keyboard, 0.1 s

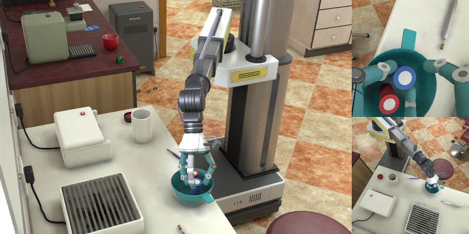R 70 855 972, 5 85 -53, -97 -9 -23, 46, tips 0 -31 146, 27 15 146, -26 15 146. Camera 929, 1 54 84, 100 -1 0

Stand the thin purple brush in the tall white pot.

> r13 k1 x1
